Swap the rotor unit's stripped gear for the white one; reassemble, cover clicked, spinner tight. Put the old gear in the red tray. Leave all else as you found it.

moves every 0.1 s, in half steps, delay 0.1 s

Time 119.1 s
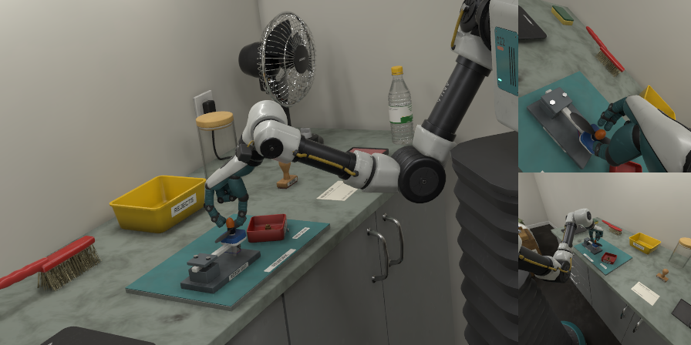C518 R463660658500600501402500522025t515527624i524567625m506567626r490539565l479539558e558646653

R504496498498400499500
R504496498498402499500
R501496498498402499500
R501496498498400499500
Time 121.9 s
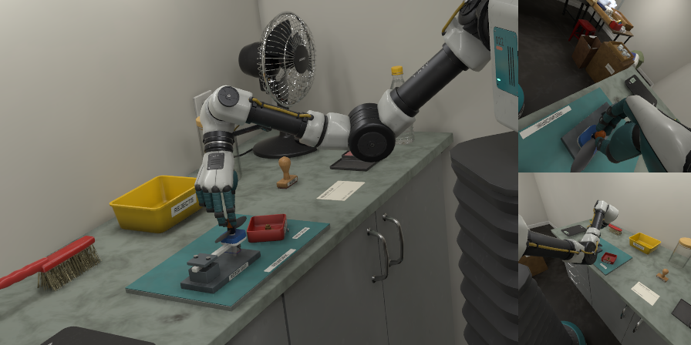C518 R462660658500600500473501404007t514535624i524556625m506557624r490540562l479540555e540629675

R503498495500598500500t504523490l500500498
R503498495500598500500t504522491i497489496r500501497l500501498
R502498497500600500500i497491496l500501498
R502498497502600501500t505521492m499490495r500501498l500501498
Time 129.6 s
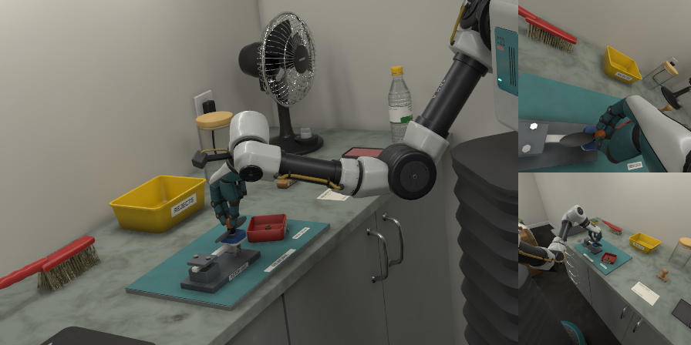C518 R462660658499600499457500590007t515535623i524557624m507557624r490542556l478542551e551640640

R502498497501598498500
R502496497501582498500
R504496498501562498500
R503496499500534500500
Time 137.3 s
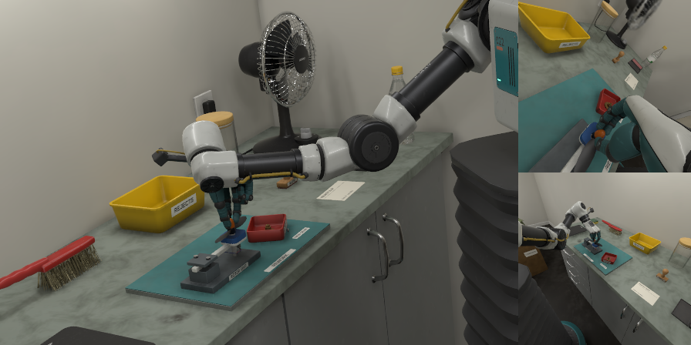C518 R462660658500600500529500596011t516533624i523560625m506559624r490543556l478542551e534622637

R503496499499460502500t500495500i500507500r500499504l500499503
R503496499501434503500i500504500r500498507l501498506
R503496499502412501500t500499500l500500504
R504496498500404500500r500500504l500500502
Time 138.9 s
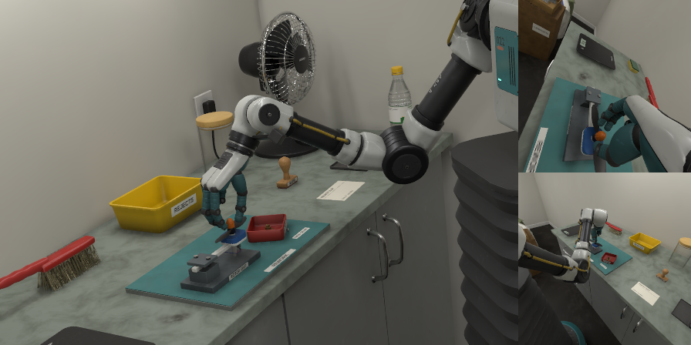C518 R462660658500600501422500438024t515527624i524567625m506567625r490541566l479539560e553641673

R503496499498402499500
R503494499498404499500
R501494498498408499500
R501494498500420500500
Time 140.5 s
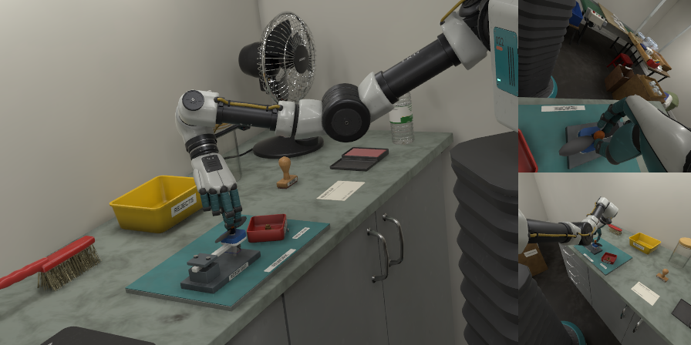C518 R462660658500600500532500405015t515532624i523562624m506561624r490541566l479539559e528614666

R504498498500506500500i501498501m500497501r500500501l500500501
R504496498500524500500t500503500i500499500m500499500
R503496499500546500500t501514496i499494498m500494497r500501498l500500498
R504496501500566500500t503525491i498489495m499489494r500500497l501500497
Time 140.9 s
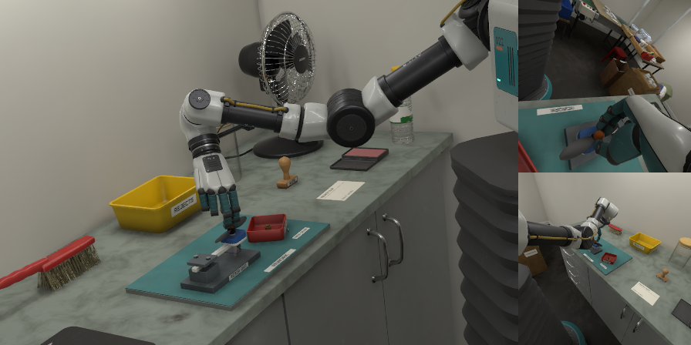C518 R462660658500600500519500402012t515531624i524559625m506558625r490540566l479539560e530618668

R504496498500582500500t504527489i498488495m499489494
R505496496500592500500i498488495r500500497l501500497
R506496494499596502500r500500497
R504496493499598502500l500500498
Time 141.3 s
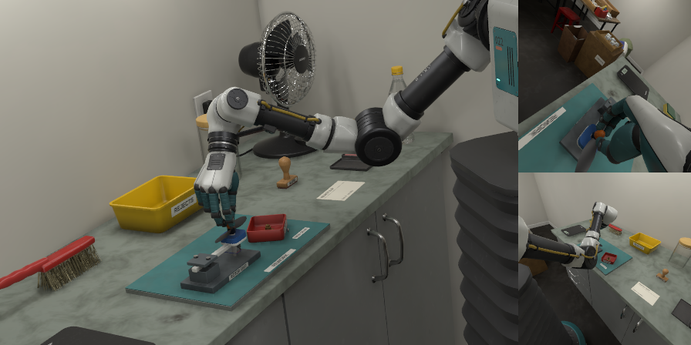C518 R462660659501600501457501409006t513535623i524557624m506556624r491540563l479539556e543632676

R504496493500598500500m500489495r499500497l500500498
R503496492500598500500
R503498492500600500500t507523491m499488494r500500497l500501498
R504498493500600500500
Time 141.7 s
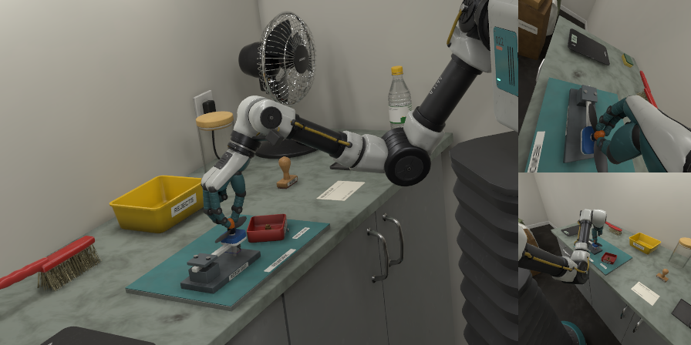C518 R462660659500600500408500462006t512535623i524556624m507556624r490540560l479539554e555643671

R503498492500600500500
R502498494501598498500t508521492i497490496m500489494r500501498l500501499
R502498494501598498500
R502498494501600498500t508520492m500489495l500501499
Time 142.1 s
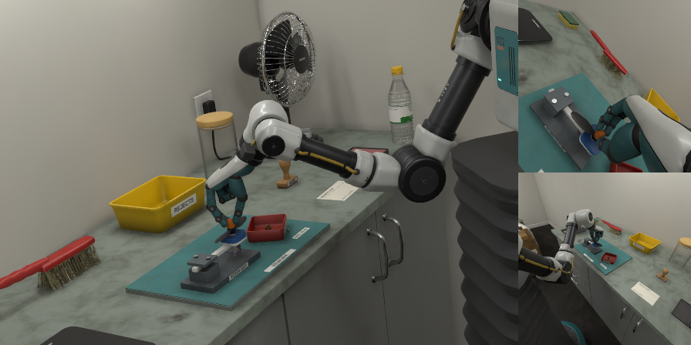C518 R462660659500600499406500535006t512536623i523557624m506556624r490540557l479541552e558646652

R500498493501600498500r499501499l500501499
R500498493501600498500m499490495r499502499
R500498493501600498500t506520493
R499498494501598498500
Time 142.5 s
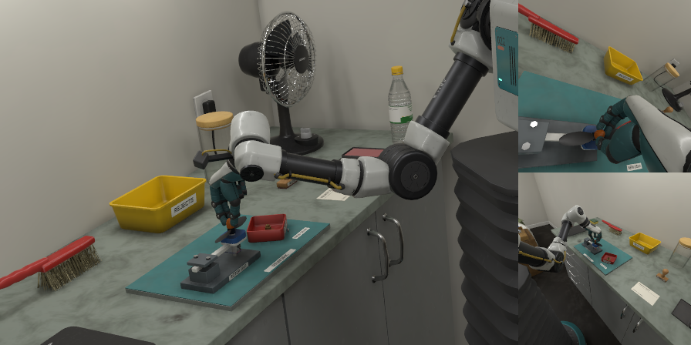C518 R463660658500600499455500589006t514536623i523558625m506556624r490542556l478542551e551640640

R499498494501598498500
R501498496501584498500
R501496496501564498500
R501496498501538498500
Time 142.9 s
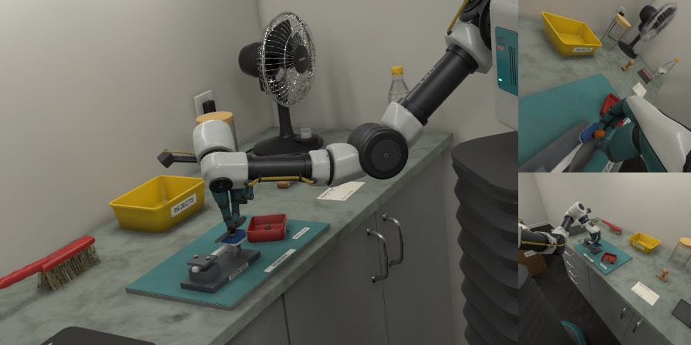C518 R462660658500600500520500598006t514536623i523558625m506556624r490542556l478542551e538627637

Rt505518493r500501500
hold
hold
Rt503511496i499493497m500495497
R502496497500498500500t501502500i500499500m500499500
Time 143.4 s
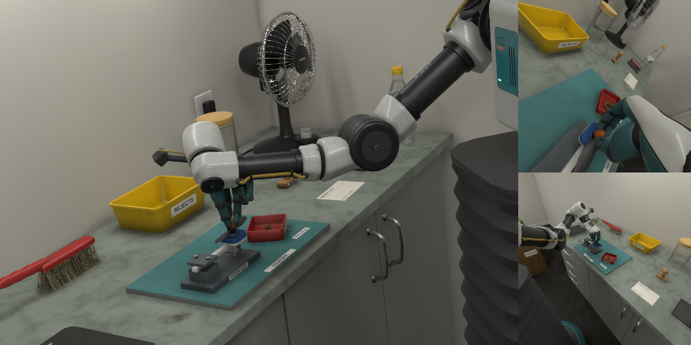C518 R462660658500600500530500595006t514535623i523558625m506556624r490543556l478542551e534622637

R502496497500496500500t500498500i500502500m500502500
R502496497500492500500t500497500i500504500m500504500
R502496497500476500500t500494500i500507500m500509500r500499501l500499501
R502496497500454500500t501494500i500508500m500510500r500498504l500500503
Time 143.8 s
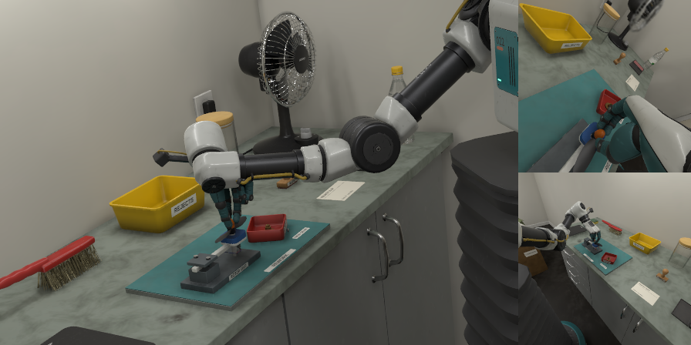C518 R462660658500600500525500597012t514533624i523561625m506559624r490543556l478542551e535623637

R504496498500428500500i500504501m500508501r500497506l500499504
R504496498500410500500m500503501r500499504l501497504
R504496498500402500500t500499501i500499500m500500501l501498505
R503496499500400500500r500500502
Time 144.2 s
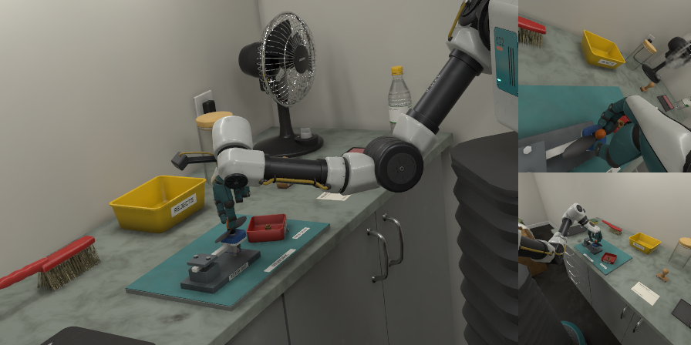C518 R462660658501600500469501595025t515527624i523567626m506568625r490541561l478539556e545634637

R503498499502400501500
R503498499501400503500r500500502l500500502
R501498498499402502500r500500502
R501496498500400500500r500500502
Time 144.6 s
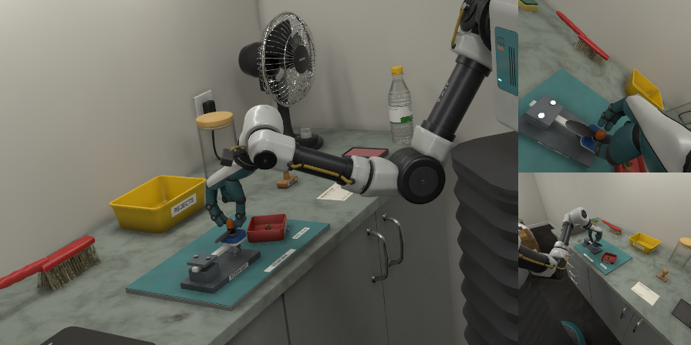C518 R462660658500600500412500548025t515527625i523566625m506567625r490541564l478539559e556644645

R504496498500400500500r500500502
R504496498498398499500
R503498499498400499500
R501496498498404499500
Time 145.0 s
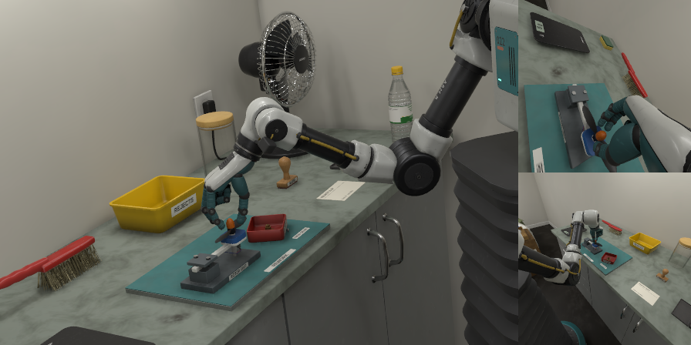C518 R462660658500600501403500475025t515527625i523566625m506567625r490541566l478539560e558646662

R503496499498420499500
R503496499498442499500
R503496499498468499500
hold
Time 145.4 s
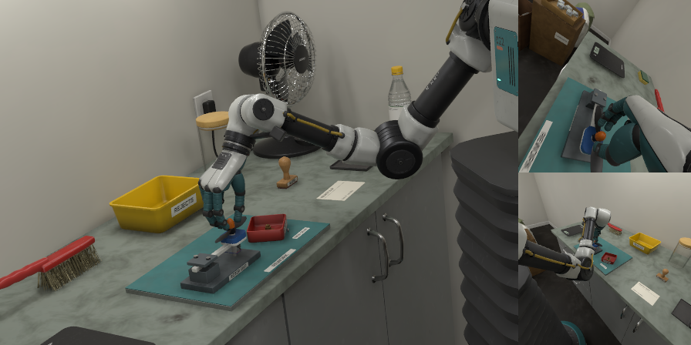C518 R462660658500600501429500429025t515527625i523566625m506567625r490541566l478539560e552640675

R504496498498498499500
hold
hold
hold
hold
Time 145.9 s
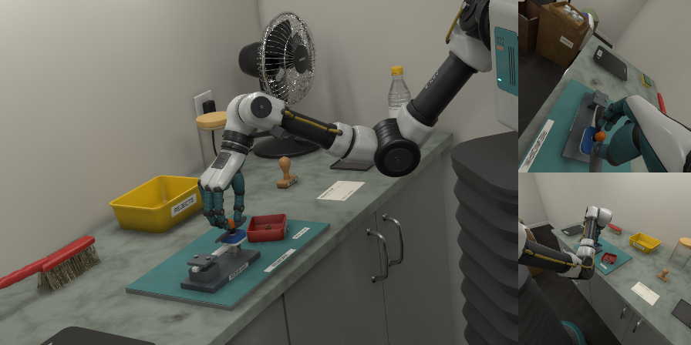C518 R462660658500600500431500428025t515527625i523566625m506567625r490541566l478539560e551639676

R501498498500502500500t500506500i500496500m500495500
R501498498500504500500
Rt500506500i500496500m500495500
R502498497502504501500t500506500i500496500m500495500
Rt500501499i500496500m500495500
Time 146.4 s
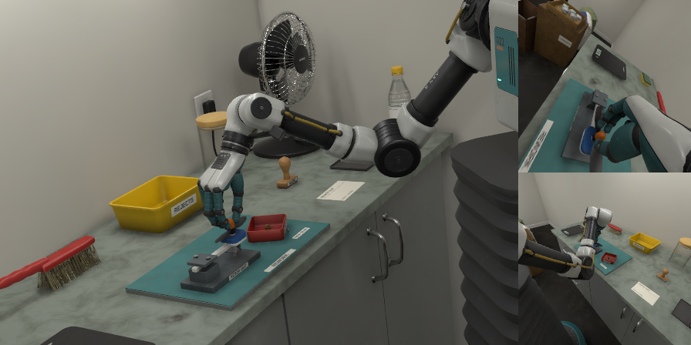C518 R462660658500600500430500429016t515531625i523563625m506562626r490541566l478539560e552639676

R502498497500506500500i500495500m500495500
R501498498500526500500i500495500
R501496498500550500500t502513497i500497499m500496498r500500499l501500499
R504496498500576500500t503523493i499494497m500492495r500500497l501500497
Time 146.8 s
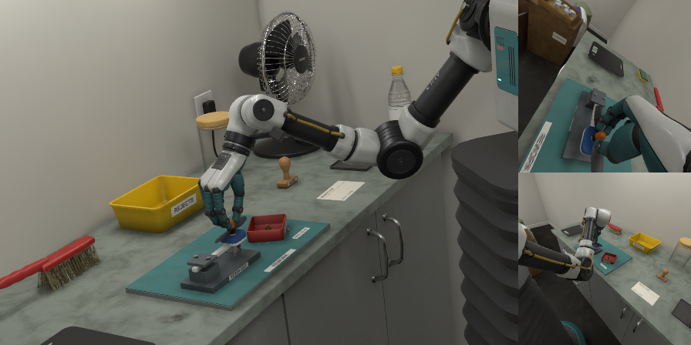C518 R462660658500600500423500436011t514531624i523557625m506558626r490541566l478539560e553640674

R504498498500598500500t504531488i498490495m499488493
R502496497502606501500m499487493r500500497
R501496496503608499500m499486493r500500497l501500497
R499498497503608499500t505526489
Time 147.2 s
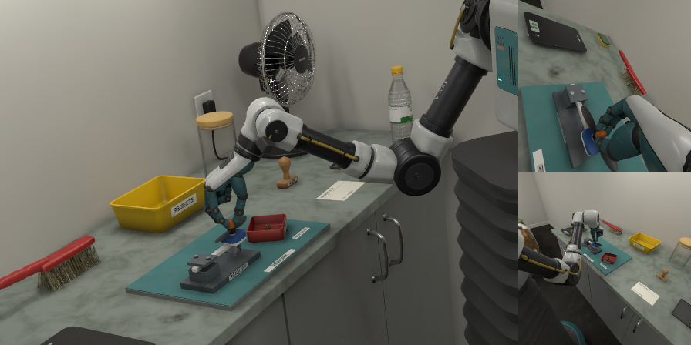C518 R463660658500600499400500498006t514536624i524556624m505558625r490540563l479539557e558646659

R499498497502604501500t506525490m500485492r500500497
R501496498502588501500t508524490i498492497r500501497l500500498
R503496499501564498500t509523491i498494497l500500498
R503496499501536498500t511521492i498495498r500501497l500501498
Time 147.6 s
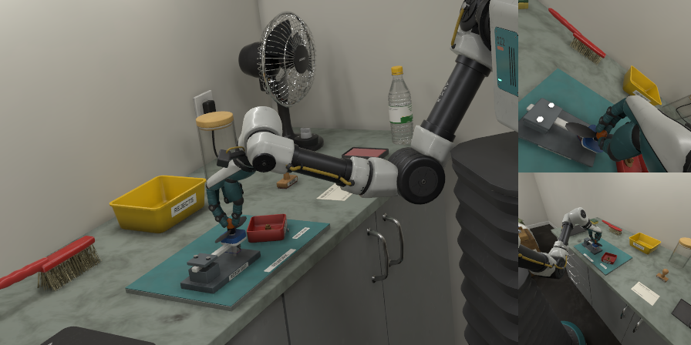C518 R462660658499600499425500566005t509537623i523553624m507560626r490540559l479539554e555643643

R504496501t513520493i499497499
Rt515520493r499501498l500501499
Rl500501499
Rt512515495i499498499m498487494
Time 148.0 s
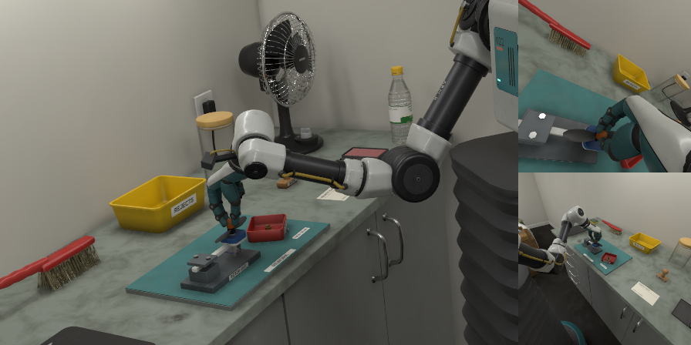C518 R462660658500600500436500577004t508537623i523553623m507561626r490542556l479541552e553642641

Rt504505499i499499500m499495499r501500500
R504496501500498500500t499499500i500501500m500501500l500499501
R504496501500500500500t500497500i500503500m501503500
R504496501500500500500t500495500i500505500m501504499
R504492501501486498500t504481500i502520501m500515499r499500503l500500502
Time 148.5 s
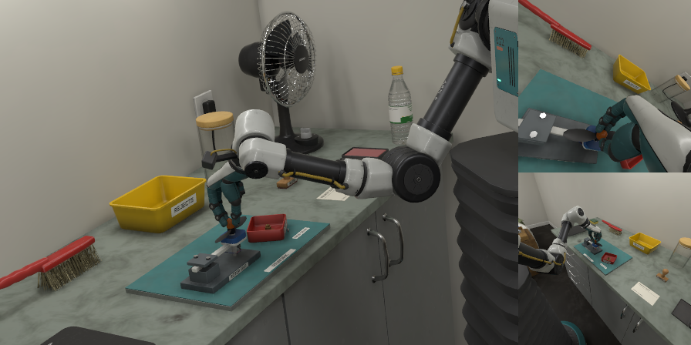C518 R462660657500600500436500576008t507536623i524554624m507563626r491542556l478540552e553642641

R503486502501470498500t505473501i502533501m499524499r499499504l501499505
R503480499500464500500t506478500i499530500m499519499r499499507
R502474497499464502500t504488500i498514500
R502470497500462500500m500501500r500499505l500500502
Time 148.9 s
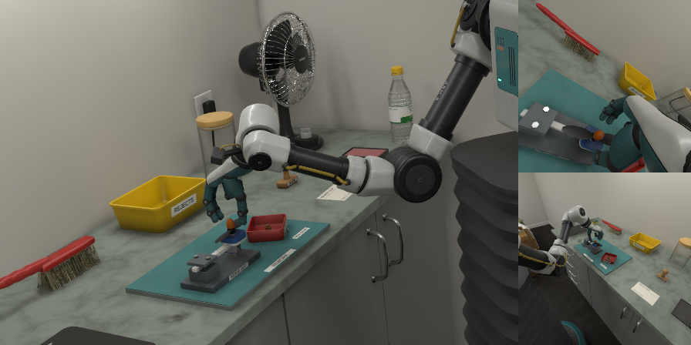C518 R462658658500600500423500564057t512512624i525584625m507584625r490541561l479539556e554643643

R504470498501464503500i500498501r500500502l500500502
R510466500500470514500r500500502
R519464501500478524500
R523462498500482532500
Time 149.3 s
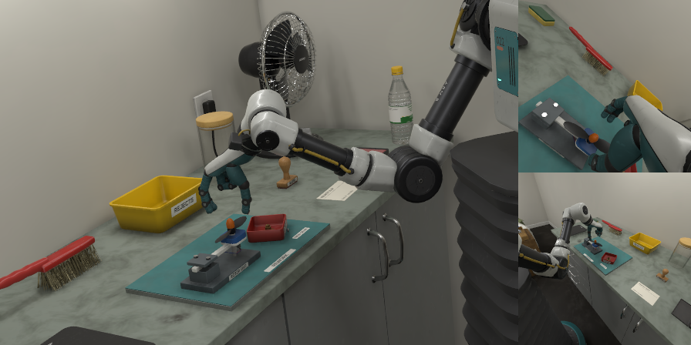C518 R463652658496600500410496542063t514508624i523586625m507585625r490540565l478539559e556645647

R524464497502482533500
R523466498504482534500
R520466499505482532500l500500501
R520466499505482532500
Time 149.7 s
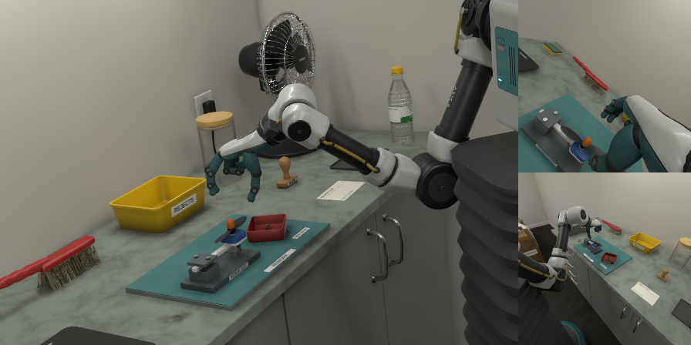C518 R466645658472596500408473529062t514508624i524586625m507585625r490540566l478539559e567651650

R520466499505482532500
R521468497506484531500
R521468497508484532500l501500500
R520468499509484533500
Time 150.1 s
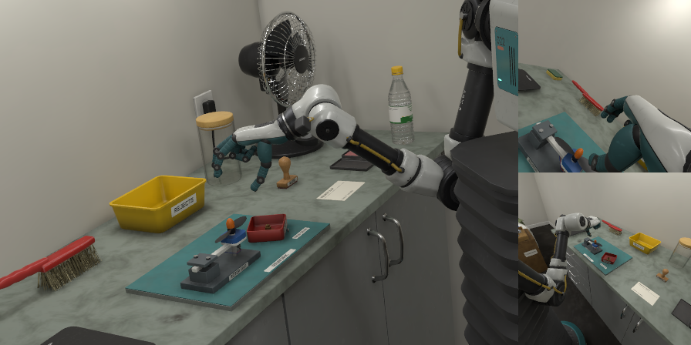C518 R470637658450587498414451516062t514508624i524586625m507585625r490540566l478539560e578655656

R520468499510486531500
R517472500508488527500
R514478497507490522500
R509484497506492516500
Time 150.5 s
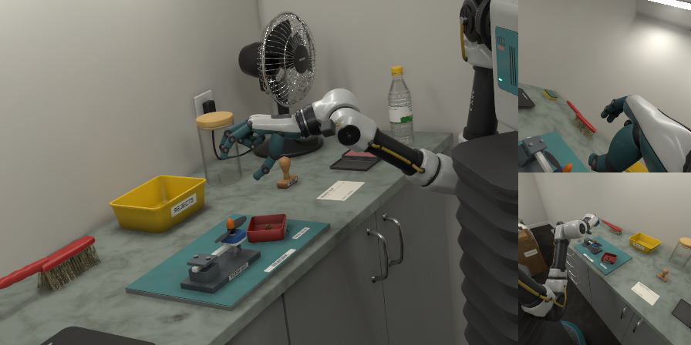C518 R473631658432573498427432503062t514508624i524586625m507585625r490540566l479539560e589657663

R505488496504496512500
R502492497
hold
hold
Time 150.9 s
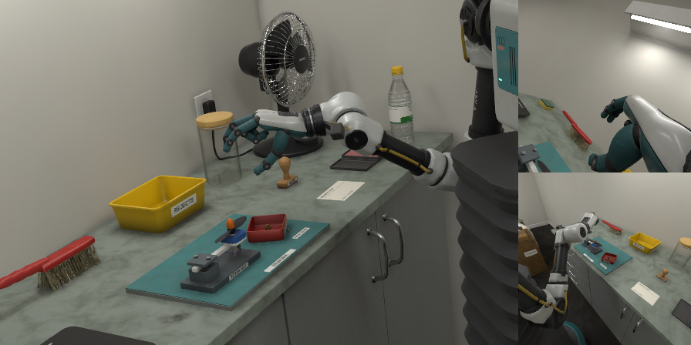C518 R474628658426567498433426498062t514508624i524586625m507585625r490540566l479539560e592657665

hold
hold
hold
R498500499
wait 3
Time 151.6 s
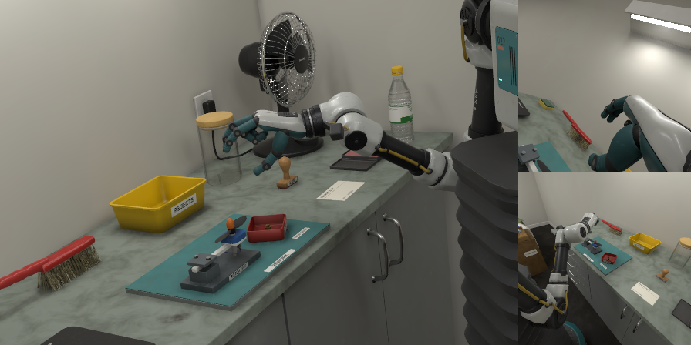C518 R474628658426567498433426498062t514508624i524586625m507585625r490540566l479539560e592657666

hold
hold
hold
hold
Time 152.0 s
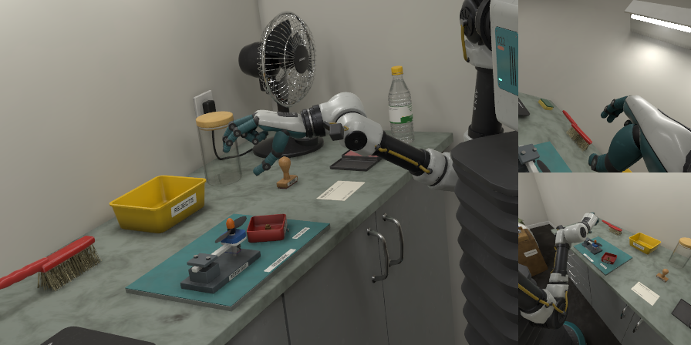C518 R474628658426567498433426498062t514508624i524586625m507585625r490540566l479539560e592657666

hold
hold
hold
hold
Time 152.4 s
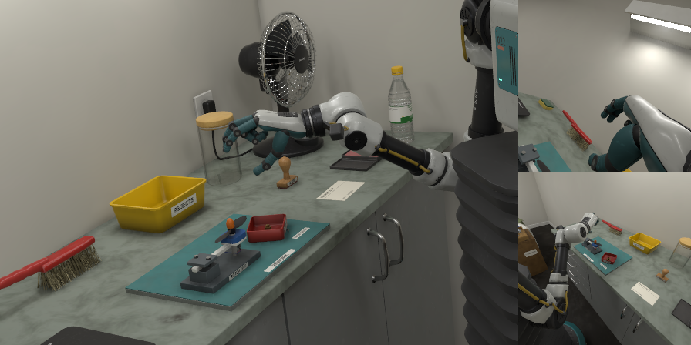C518 R474628658426567498433426498062t514508624i524586625m507585625r490540566l479539560e592657666

done
